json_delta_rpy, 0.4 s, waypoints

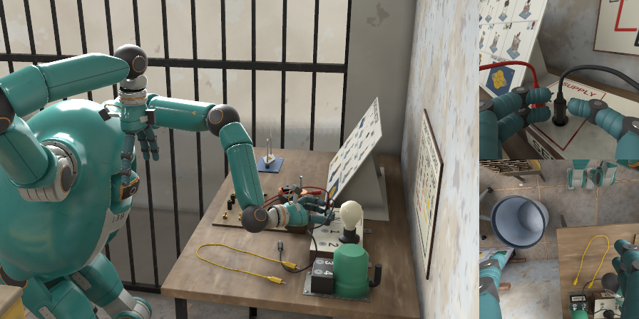R 297 -224 308, 0 0 -100, 0 100 0, 126, tips 0 -75 146, 12 74 147, -12 74 147. L 700 109 74, 76 64 -13, 64 -77 -5, 17, tips 0 18 130, 12 -16 130, -12 -16 131. Base. Camera 777 -1304 778, -21 91 -37, 98 22 -1

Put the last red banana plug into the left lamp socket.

{"right": {"position": {"x": 0.2, "y": 0.0, "z": -0.3}}, "left": {"position": {"x": -3.0, "y": -2.5, "z": 1.0}, "grip": 0.16, "thumb": {"thumb_x": 0.0, "thumb_y": 2.4, "thumb_z": 0.3}, "index": {"index_x": 0.0, "index_y": -1.7, "index_z": 0.2}, "middle": {"middle_x": 0.0, "middle_y": -1.6, "middle_z": 0.2}}, "base": {"forward": 0.0, "left": 0.1, "turn_left": 0.0}}
